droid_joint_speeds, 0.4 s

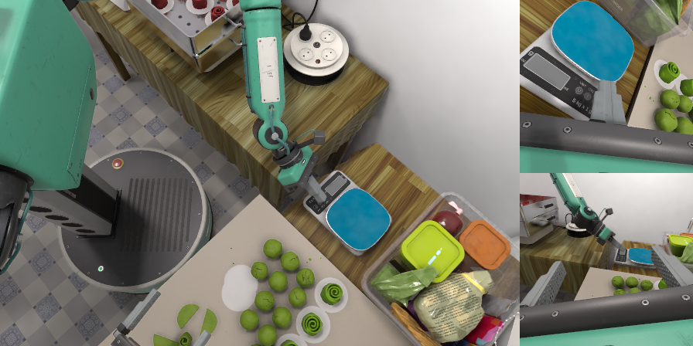R joints -38 36 47 132 128 -62 104, 358 -364 247, 57 82 -7, 81 -54 23, 110. L joints 96 10 -130 97 9 -33 -44, 643 -90 64, 60 -54 -59, -40 -84 36, 0. Torso joints 554. Camera 499 -357 906, 0 36 -93, 100 1 0

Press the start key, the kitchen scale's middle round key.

[0.00, 0.00, 0.00, 0.00, 0.00, 0.00, 0.00, 0.00, -0.17, -0.03, 0.02, -0.14, -0.11, 0.01, 0.00, 1.00, 0.000]
